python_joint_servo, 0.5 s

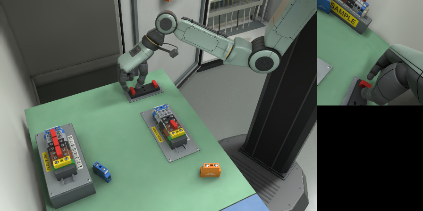R joints 58 9 101 23 -76 -34, 443 -407 46, 7 -3 -100, 92 -40 7, 11, tips 19 35 149, 20 78 150, 8 52 89, -13 48 79. Torso joints 714. Base. Camera 975 227 794, -51 -48 -72, -69 73 0
arm.servo_j([1.020, 0.156, 1.770, 0.402, -1.324, -0.589])
arm.gripper.move(0.011)
arm.move_thumb(0.019, 0.035, 0.149)
arm.move_index(0.020, 0.078, 0.150)
arm.move_middle(0.008, 0.052, 0.089)
arm.move_ring(-0.013, 0.048, 0.079)
torso.move(0.714)
base.move(0.000, 0.000, 0.000)

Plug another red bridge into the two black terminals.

arm.servo_j([1.020, 0.150, 1.754, 0.405, -1.302, -0.599])
arm.gripper.move(0.000)
arm.move_thumb(0.019, 0.044, 0.149)
arm.move_index(0.021, 0.070, 0.150)
arm.move_ring(-0.013, 0.049, 0.079)
